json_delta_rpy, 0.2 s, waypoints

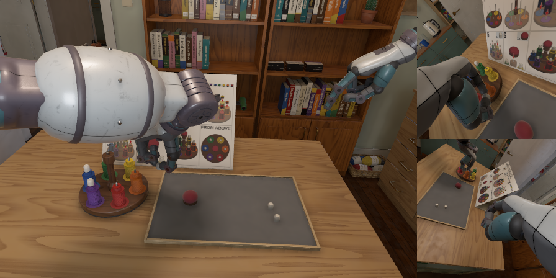R 802 -261 251, 0 0 -100, 39 92 0, 0, tips 44 96 117, 40 136 150, 8 50 80. L 757 263 110, 0 0 -100, -57 -82 0, 2, tips 24 -42 133, 27 -72 135, 9 -56 79. Camera 181 204 530, 86 -10 -50, -10 -99 3

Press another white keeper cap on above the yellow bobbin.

{"right": {"position": {"x": 0.5, "y": 0.3, "z": -0.2}, "rotation": {"roll": 0.0, "pitch": 0.1, "yaw": 0.0}, "thumb": {"thumb_x": -0.1, "thumb_y": 0.0, "thumb_z": 0.0}, "index": {"index_x": 0.3, "index_y": -0.2, "index_z": -0.4}, "middle": {"middle_x": 0.0, "middle_y": -0.6, "middle_z": 0.3}}, "left": {"position": {"x": 36.9, "y": 39.7, "z": 9.0}, "rotation": {"roll": -0.1, "pitch": -0.7, "yaw": -1.5}, "grip": 0.00, "thumb": {"thumb_x": 0.8, "thumb_y": -5.8, "thumb_z": -2.2}, "index": {"index_x": 1.0, "index_y": 5.5, "index_z": -2.4}, "middle": {"middle_x": 0.0, "middle_y": -0.1, "middle_z": 0.0}}}
